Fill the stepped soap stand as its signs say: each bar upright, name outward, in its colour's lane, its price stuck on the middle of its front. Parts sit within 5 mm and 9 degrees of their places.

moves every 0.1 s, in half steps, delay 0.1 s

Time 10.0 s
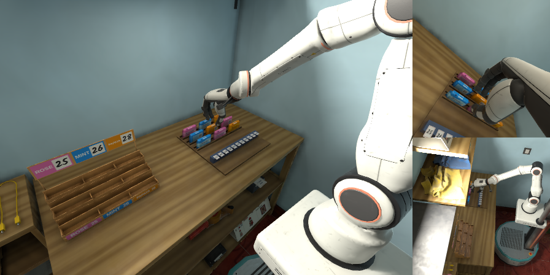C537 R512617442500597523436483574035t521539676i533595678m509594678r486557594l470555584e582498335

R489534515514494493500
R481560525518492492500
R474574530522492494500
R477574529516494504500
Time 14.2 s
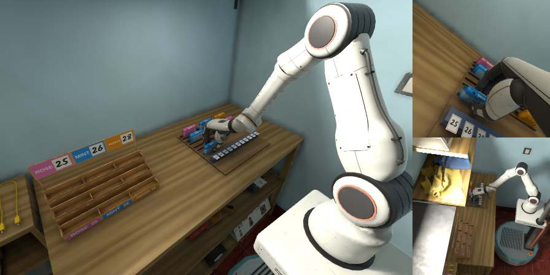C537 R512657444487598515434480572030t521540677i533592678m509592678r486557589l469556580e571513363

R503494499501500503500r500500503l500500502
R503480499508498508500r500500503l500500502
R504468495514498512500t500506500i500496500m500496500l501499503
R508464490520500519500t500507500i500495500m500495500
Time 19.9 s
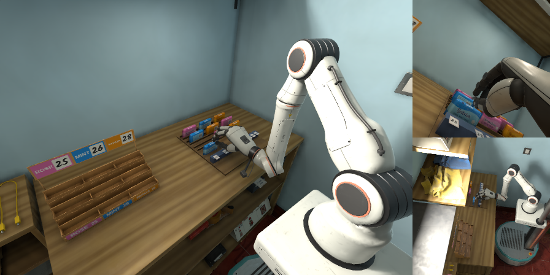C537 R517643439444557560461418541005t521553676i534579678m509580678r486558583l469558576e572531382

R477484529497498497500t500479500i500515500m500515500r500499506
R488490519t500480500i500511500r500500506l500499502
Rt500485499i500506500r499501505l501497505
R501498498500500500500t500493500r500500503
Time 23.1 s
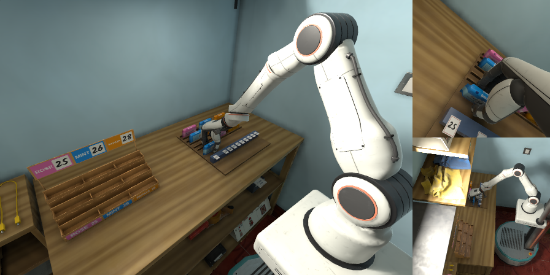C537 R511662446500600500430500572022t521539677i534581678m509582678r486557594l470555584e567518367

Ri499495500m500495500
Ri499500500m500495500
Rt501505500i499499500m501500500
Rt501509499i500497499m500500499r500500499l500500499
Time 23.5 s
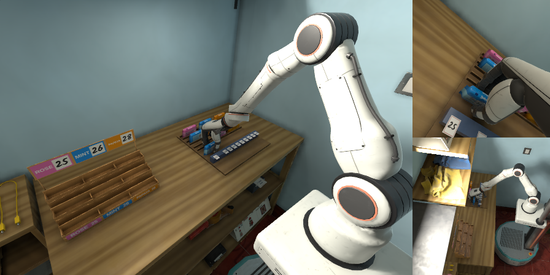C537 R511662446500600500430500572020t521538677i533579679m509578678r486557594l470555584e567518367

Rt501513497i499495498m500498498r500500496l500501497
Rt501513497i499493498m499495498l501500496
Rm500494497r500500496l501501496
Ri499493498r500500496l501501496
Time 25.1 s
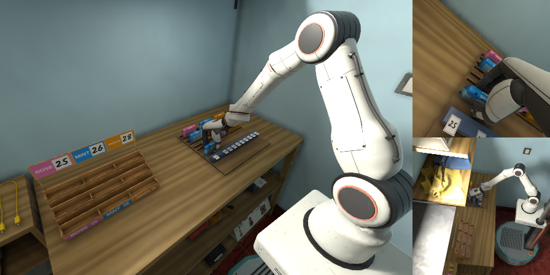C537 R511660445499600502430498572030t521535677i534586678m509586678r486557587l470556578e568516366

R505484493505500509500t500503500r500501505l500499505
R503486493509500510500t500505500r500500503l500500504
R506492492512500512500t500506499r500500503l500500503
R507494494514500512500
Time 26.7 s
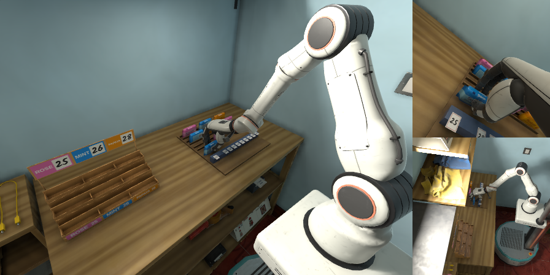C537 R512657444485597516432477570023t521544677i534587678m509588678r486557594l469556585e571514364

Rt500505500i500496500m500495500
Rt500500499i500501500m500499500
Rt500504499i499498499m500499499l501500499
Rt501508498i499496499m500498499r500500496l501501497
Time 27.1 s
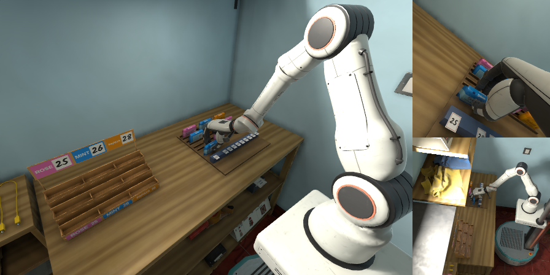C537 R512657444485597516432477570021t521544677i534586678m509587678r486557594l470555585e571514364

Rt501511497i499495498m500496498l501501496
Rr500500496l501501496
R504484495503500503500i499495499r500500496l501501496
R508468492505500504500m500496499r500500496
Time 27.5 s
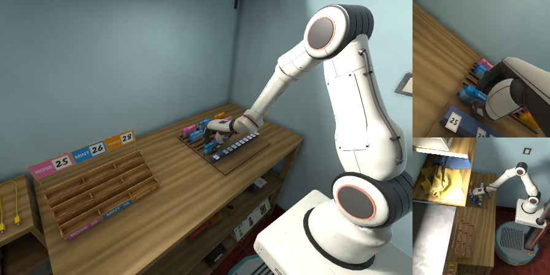C537 R512656444484597517432476570019t521546676i534586678m509586677r486557588l470557579e572513364

R496466479505500504500r500501496l500501497
R477474462r500501496l500501497
R447484439
R424488418502500501500r499501496l500501497
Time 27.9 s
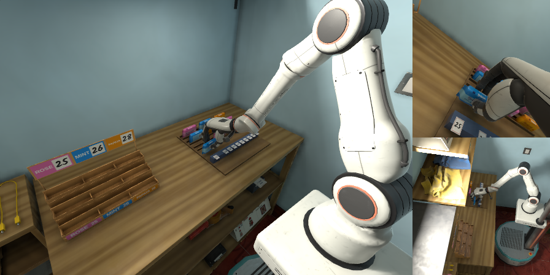C537 R504650434482596519433473569019t521546676i534585678m509586678r486558583l470558575e571509357

R409488401
R408484399501500503500r499501497l500501497
R407484401
R408486399r500502499
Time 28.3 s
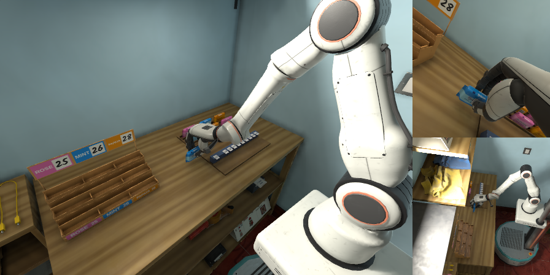C537 R487648416481596521433472569019t521546676i534585678m509586678r486559580l469559572e563507345

R405484400499502502500
R405484400501502503500
R406488402
R406490402
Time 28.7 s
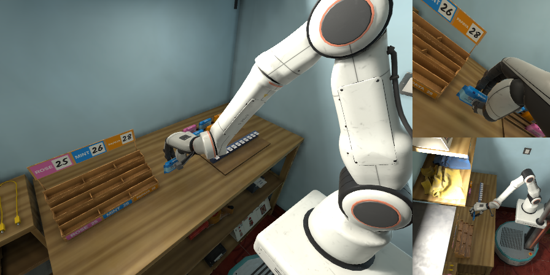C537 R466645394481596522434471570019t521546676i534585678m509586678r486560580l469559572e555507334

R403490405498500504500
R401492405500500504500
R401494405
R402494407
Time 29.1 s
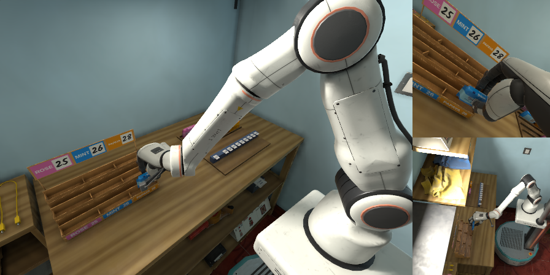C537 R441644371480595523435470570019t521546676i534585678m509586678r486560580l469559572e544511325

R407496416499500502500
R416498426
R434500444500500504500
R455500462
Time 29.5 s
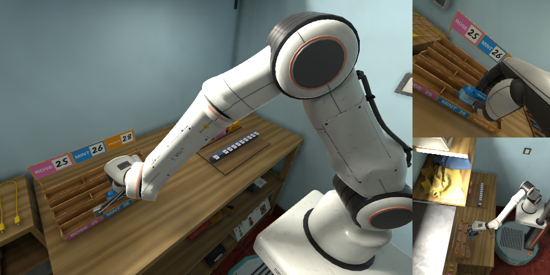C537 R424645356480595523436469570019t521546676i534585678m509586678r486560580l469559572e535518318

R479498483
R495496496
hold
hold
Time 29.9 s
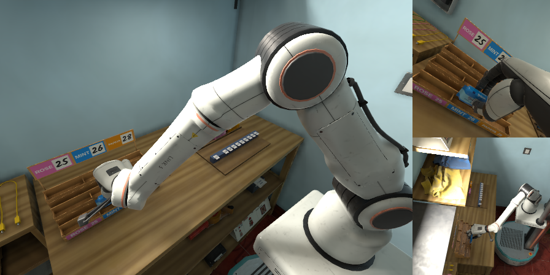C537 R422645355479595523436469570019t521546676i534585678m509586678r486560580l469559572e533519317

R503496499500500500500
hold
R502504501
R498522504502502501500
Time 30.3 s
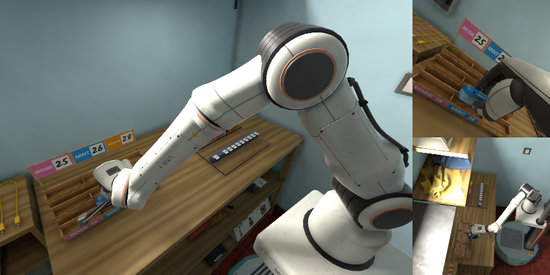C537 R422646355479595523436469570019t521546676i534585678m509586678r486560580l469559572e533520317

R498538504504504502500t500505499i500497499m500497499
R499540502t500501500i500499500m500499500
R501528503t500499500i500501500m500501500
R501512503t500499500i500502500m500502500
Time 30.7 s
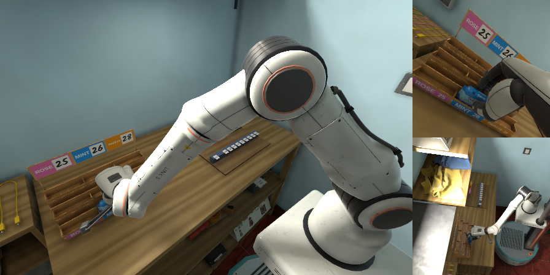C537 R421653356479595525437467570021t521544677i534586678m509587678r486560580l469559572e528525317

Rt500498500i500503500m500503500
Rt500498500i500503500m500503500
Rt500498500
Rt500500499
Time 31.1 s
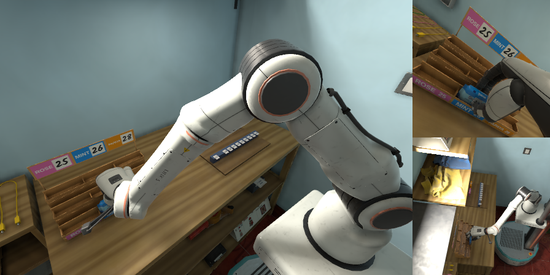C537 R421654356479594525437467570027t521542677i534590678m509590678r486560580l469559572e528525317

hold
hold
R505482498504498502500r501500500l499500500
R507460494507498505500
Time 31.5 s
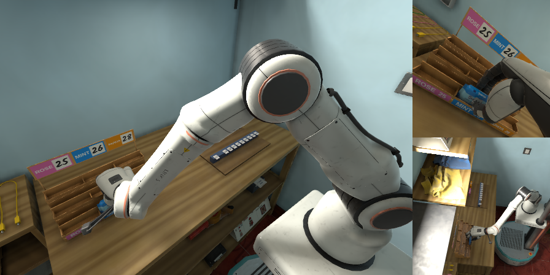C537 R421653356479594526437466570026t521543676i534590678m509591678r486560580l469559572e528525317

R508442492501500503500t500496501i500505500m500503500r500500504l500498504
R509434493492500492500m500504500r500498505
R508444497488500488500m500503500r499496506l502497508
R505460498488500488500r499498508l501499504
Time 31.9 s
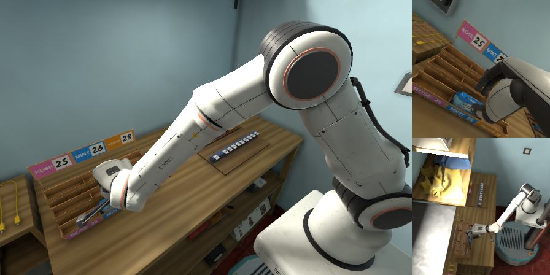C537 R423641354481596523436470571034t521539676i534595678m509594678r487558585l469557577e535517317

R518478514491500490500
R541490541499502493500r500501505l500500502
R568498570504504495500r500500503
R585500587509504495500r500500503l501500502
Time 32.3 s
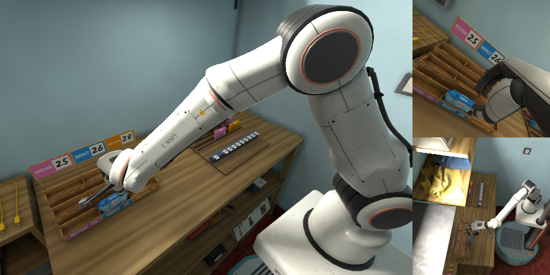C537 R431638362487597521435476572034t521539677i534595678m509594678r486557592l469556581e541513320

R594502598512502496500l501500502
R595504600512502496500l501500502
R593504599512504496500l500500502
R593504604512504498500l500499502
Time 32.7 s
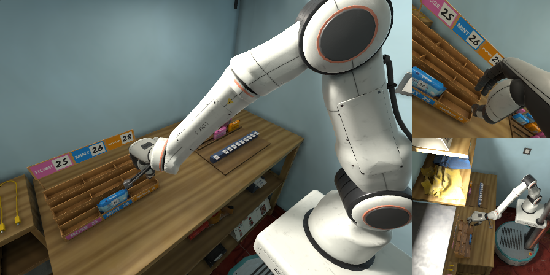C537 R453639387490595530436471571034t521539677i534595678m509594678r486557594l469556584e549508327

R593504604509504499500
R593504604508504501500
R591506603507504503500
R593506604505504504500
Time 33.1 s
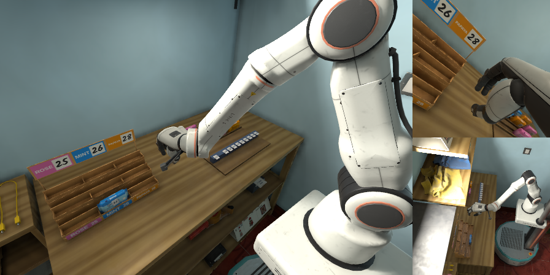C537 R473640410489593535438466571034t521539677i534595678m509594678r486557594l469555585e556507336

R592504606504504506500
R593506608504504506500
R593508610501502507500
R595506611499502508500
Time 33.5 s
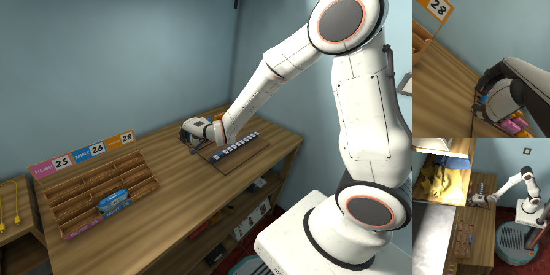C537 R490642431485592535440463571034t521539677i534595678m509594678r486557594l469555585e563507347

R592506608498500510500
R582506595499498508500
R573504585498498506500
R565502579498498506500
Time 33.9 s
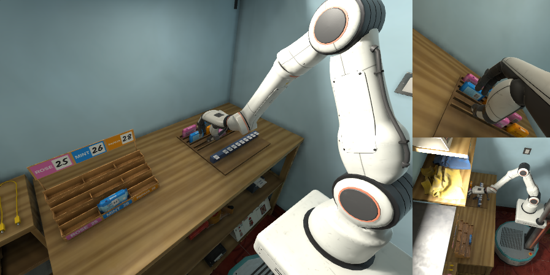C537 R508643452479592533442462572034t521539677i534595678m509594678r486557594l469555585e571511359

R560504575498496506500
R559504572498496504500
R555502564499494502500
R548502557500494500500
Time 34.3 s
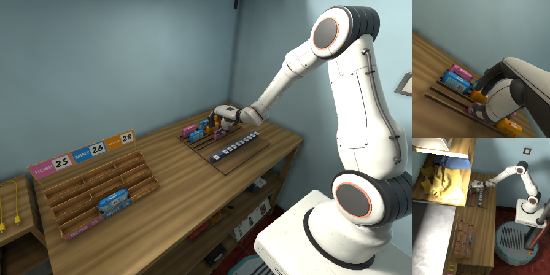C537 R520645468475592530440462570034t521539677i534595678m509594678r486557594l469555585e578516369

R538502548498496499500
R530500538498496499500
R520500524
R510498508
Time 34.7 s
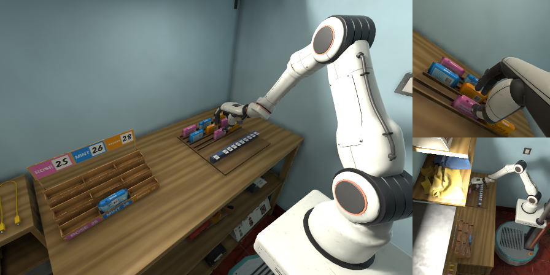C537 R527646477475593527438463569034t521539677i534595678m509594678r486557594l469555585e582519374

R503498499503500499500
hold
hold
R497512501497500497500
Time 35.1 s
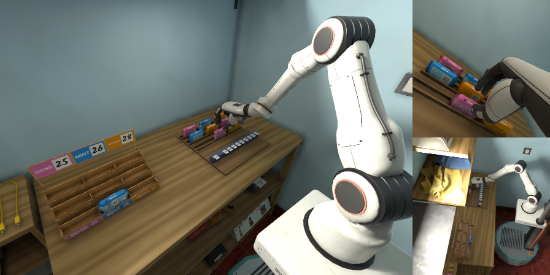C537 R527646477475593528437462568034t521539677i534595678m509594678r486557594l469555585e582519374

R491530505492498492500i500498500m500499500
R491542505490498492500t500505500i500494500m500495500
R497542503492500492500i500494500
R501530498t500505500i500493500m500495500
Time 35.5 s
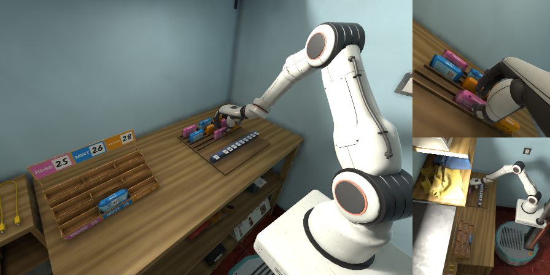C537 R526654478480596522435471570026t521542677i534590678m509590678r486557594l469555585e579524378

Rt500504500i500494500m500495500
Rt500504500i500493500m500495500
R501498498t500499500i500499499m500495500
Rt500503499i499497499m500499499
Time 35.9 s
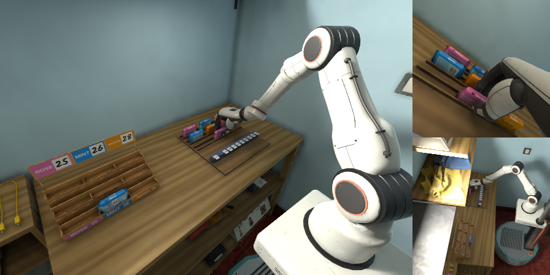C537 R526656478480596522435471570020t521544677i534585679m509585678r486557594l469555585e579525379

Rt501508498i499496499m500499499r500500497l501501498
Rt501512497i499494498m500498498r500500496l501501496
Rm500496498r500500496
R501494498t501511497i499493498m499495498r500500496l501501496
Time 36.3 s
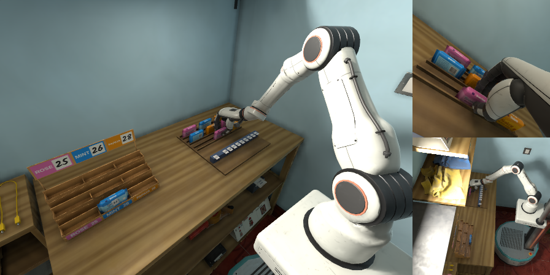C537 R526656478481596522435471570019t521545677i534584678m509585678r486557590l470556581e579525379

R502480496r500500496l501501497
R505468493r500500496l501501497
R517470481i499494498m500496499r500501496l500501497
R528480468498500499500
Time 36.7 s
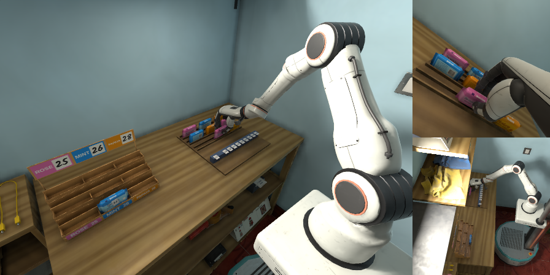C537 R527651476481596522435471570018t521545677i534584678m509585678r486558586l470558577e580521376

R531488461496502498500r500501496l500501497
R524494454497502497500
R499502441495500496500r499501497l500501497
R476506438495498496500
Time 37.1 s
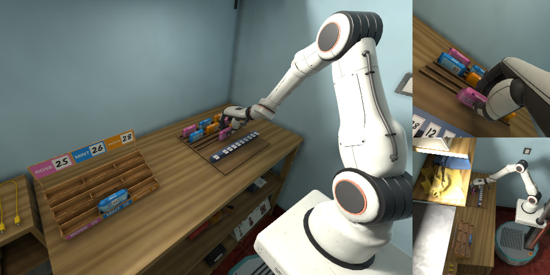C537 R531650466482596520435473571018t521545677i534584678m509585678r486558582l469559574e582516370

R471510449495500496500r499502498
R478516465495500496500t501508498i499496499m500497499r500501499
R490522483493500495500t500502500i500499500m500499500r500500501
R499524493493500495500t500499500i500501500m500501500r500499501l500500501
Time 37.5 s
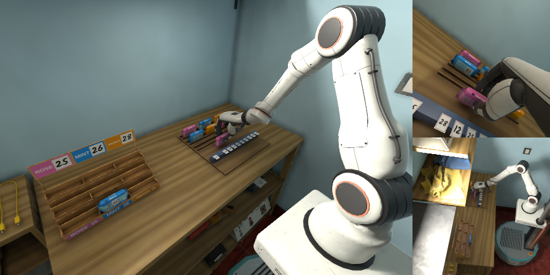C537 R527655458486598516434479572020t520544677i534584679m509585678r486559581l469559573e579515368

R501514498t500499500i500501500m500502500
R501502498t500499500i500502500m500502500
Rt500498500i500503500m500503500
Rt500495500i500508500m500506500r500499503l501499502
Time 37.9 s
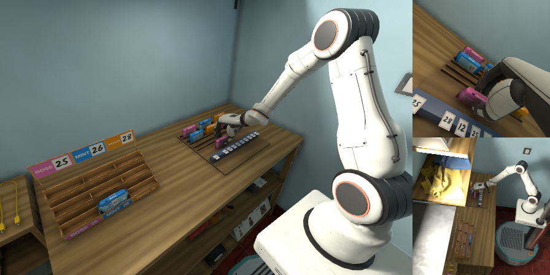C537 R527656458487598515434480573023t520543677i534587678m509588678r486559581l468559573e578516369

Rt501496500l501497504
Rt501499500i500504500r500499508l502496505
R502492496503500503500l501497505
R504476495510500508500r500499505l501498504
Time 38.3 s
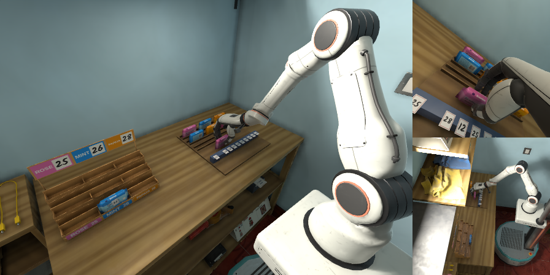C537 R527656458486598516434479572032t521540677i534593679m509593678r486557589l470555579e578515369

R508464490519498517500t500506500i500494500m500495500r500500505l500500505
R517462479527498524500i500493500m500494500
R530472469530500528500t500506500i499493500m500494500
R541488463529500529500t500505500i499495500m500495500
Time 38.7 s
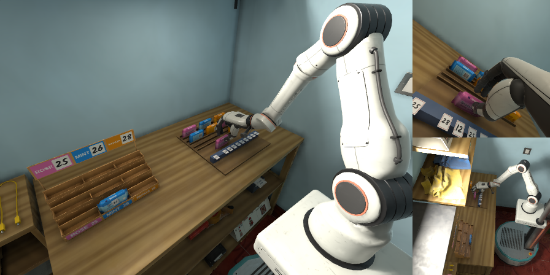C537 R531647454469588536440453565019t521546677i534586679m509587678r486557594l469555584e583513367

R547502461527500529500t500504499i499497499m500498499l501501500
R550514464526500526500t500502500m500498500
R546518472525500523500
R536518482518500518500i501500500m500499500l500500501
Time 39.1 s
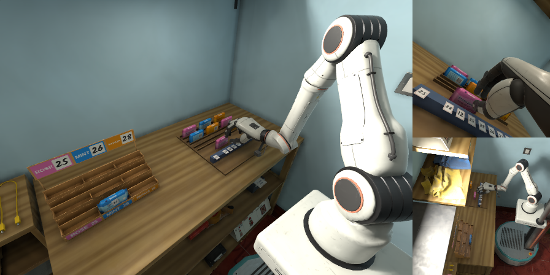C537 R539648449456575550450433555014t521549677i533583678m509584678r486557594l470556584e590522378

R524514490511498511500
R511508494504498506500
hold
R501500498500500500500
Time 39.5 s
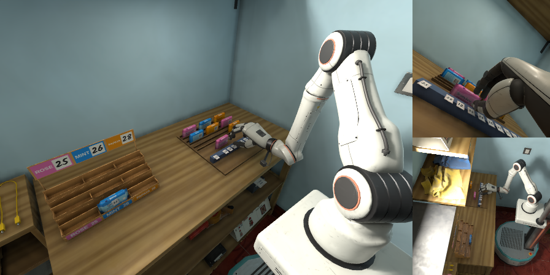C537 R542650447452569554453428551014t521549677i534583678m509584678r486557594l470556585e593527383

hold
R502500496502500501500
R510500487505500504500
R521506476510500508500
R528514470515500515500
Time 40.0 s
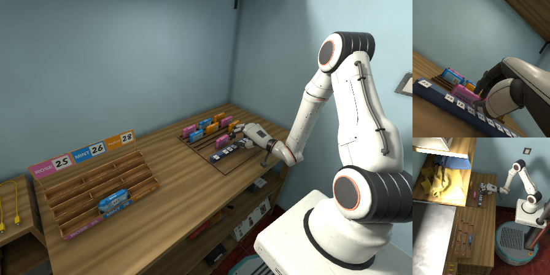C537 R544650445450566556455425548013t521549677i534583678m509584678r486557594l470556585e595530385

R528526468518500518500
R521532476519500517500
R509534489516500513500
R500530500510500508500
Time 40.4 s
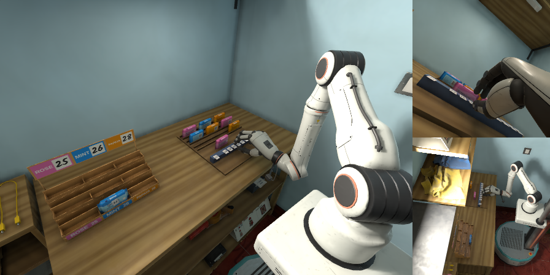C537 R548656441444552564464415538013t521549677i534583678m509584678r486557594l470556585e600547395

R494520504502500505500
R490510509
R487504510500500500500
hold
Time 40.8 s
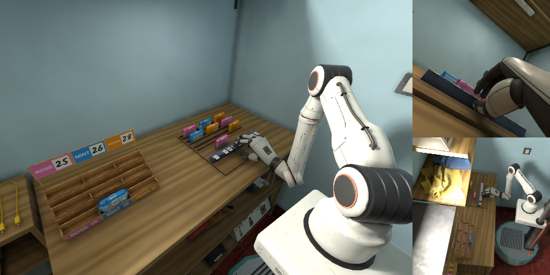C537 R546659443442550564466414537013t521549677i534583678m509584678r486557594l470556585e598552397

hold
hold
Rt500504499i500498500m500497500
Rt500506500i500496500m500495500
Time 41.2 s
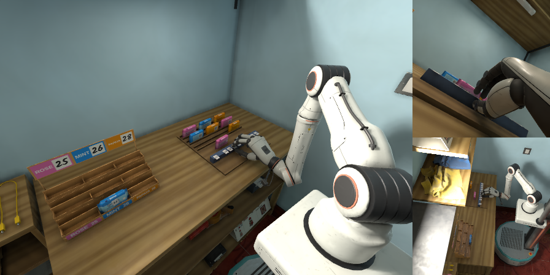C537 R546659443443550565466414537012t521550677i534583678m509583678r486557594l470556585e598552397

Ri500496500
Rt500504500i500496500m500495500
Rt500500499i500496500m500495500
Rt500499500i500495500m500495500
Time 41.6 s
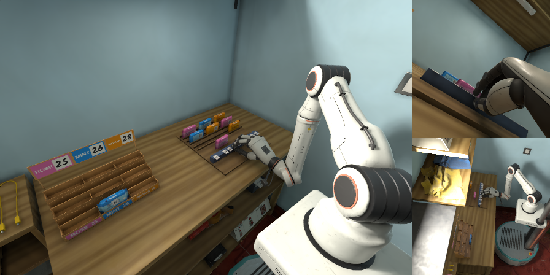C537 R546659443443550565466414537001t521555677i534578678m509577678r486557594l470556585e598552397

Rt500500499i500497500m500499500
Rt500506499i499500499m500500499r500500499l501500499
Rt501510497i499499499m500498498r500500496l501500496
Rt501511497i499498499m499496498
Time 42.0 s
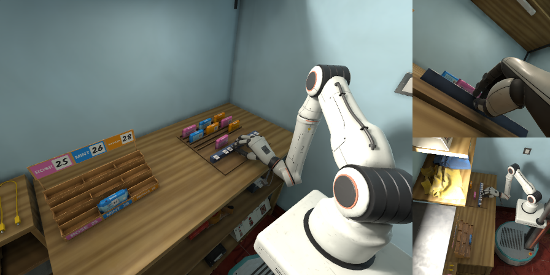C537 R546659443442550565466414537000t521557676i534577678m509577678r486557591l470556582e598552397

Ri499496499r500500496l501501496
Rt501507498m499495498r500500496l501501496
R500500500r500500496
Ri499496498r500501496l500501497
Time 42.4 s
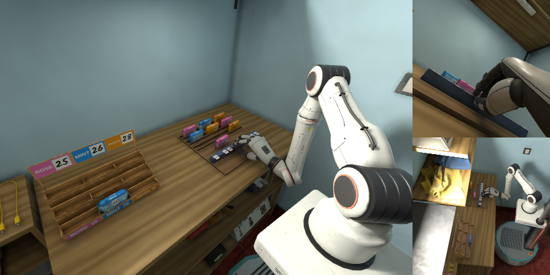C537 R546659443442550565466413537000t521557676i534577678m508577678r486557586l470557578e598552397

Rr500501496l500501497
R500498500
R500488500r499501496l500501497
R500480500499500497500
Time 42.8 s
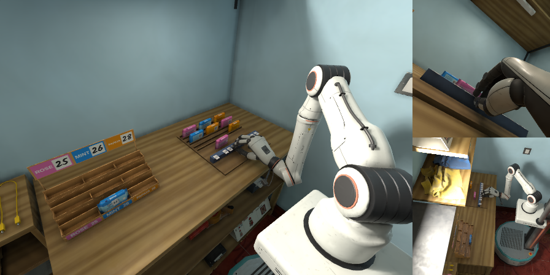C537 R546657443443550565466414537000t521557676i533576677m508576678r486558582l469558574e598551397

R498472499
R492466503497500497500t500504499i499498500m500497499r500501499
R477456514495500496500t500501500i500499500m500499500r500500501
R463450526495500496500t500499500i500501500m500501500l500500501
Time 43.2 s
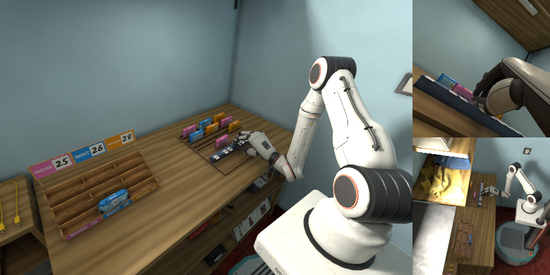C537 R544651445444553563464415539000t521557676i533576678m508575678r486558581l469559573e595541392

R460456529497498497500t500498500m500502500
R460466529497498497500t500498500i500502500m500503500
R462472528497498497500t500497500i500503500m500503500
R462476528497496497500t500493500i500507500m500508500r500499502l501499502
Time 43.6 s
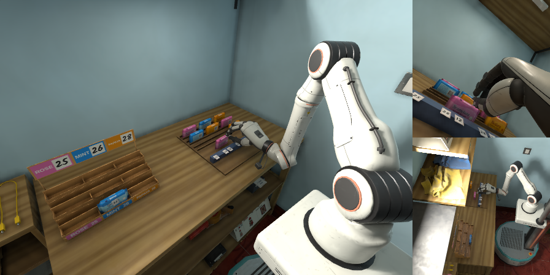C537 R535644452444557561461418541003t521555676i533578678m508579678r486558582l469559574e588532387

R466482525497496497500t500485500i500512500m500513500r500500505l501497504
R472488521497498497500t500479500i500514500m500514500r500499505l500499503
R485492509t500481500m500510500l500499502
R497496501500500500500t500487500r500500503l501500502
